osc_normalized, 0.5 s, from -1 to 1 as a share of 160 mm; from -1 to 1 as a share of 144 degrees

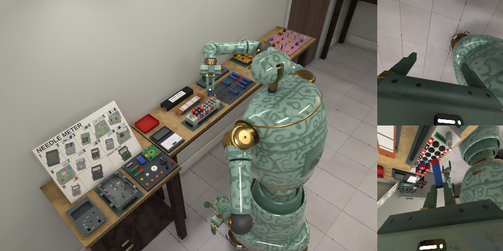R 519 -39 963, -45 54 -72, -67 -73 -13, 17. L 109 341 497, 0 0 -100, 1 -100 0, 110. Base. Camera -347 895 1983, 53 -46 -71, -71 -70 -7

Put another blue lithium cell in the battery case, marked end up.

[-0.006, 0.302, -0.084, 0.062, 0.128, -0.065, 0.79, 0.000, 0.000, 0.000, 0.000, 0.000, 0.000, -1.00, 0.000, 0.000, 0.000]
